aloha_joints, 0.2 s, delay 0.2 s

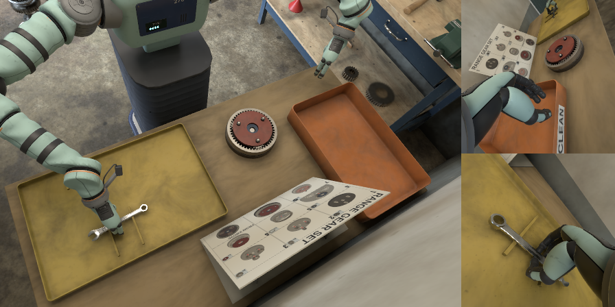R joints 71 80 -81 96 71 -45 64, 571 -367 5, 0 0 -100, 100 0 0, 4, tips 14 27 91, 15 51 92, 6 37 62. L joints 53 112 -50 110 149 -59 -29, 430 387 168, 1 0 -100, -64 77 0, 20, tips 12 -23 104, 20 -55 106, 6 -56 105. Torso joints 227. Base. Camera 828 -257 890, -32 29 -90, 47 88 12
[0.928, 1.949, -0.866, 1.912, 2.599, -1.024, -0.513, 0.25, 0.012, -0.023, 0.104, 0.020, -0.055, 0.106, 0.006, -0.056, 0.105, 1.237, 1.389, -1.412, 1.674, 1.242, -0.783, 1.111, 0.05, 0.014, 0.027, 0.091, 0.015, 0.051, 0.092, 0.006, 0.037, 0.062, 0.227, 0.000, 0.000, 0.000]

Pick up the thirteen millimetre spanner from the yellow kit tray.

[0.928, 1.949, -0.866, 1.912, 2.598, -1.024, -0.513, 0.25, 0.013, -0.024, 0.104, 0.020, -0.056, 0.106, 0.006, -0.056, 0.105, 1.237, 1.389, -1.412, 1.674, 1.241, -0.783, 1.111, 0.00, 0.015, 0.032, 0.087, 0.016, 0.044, 0.088, 0.006, 0.037, 0.059, 0.227, 0.000, 0.000, 0.000]
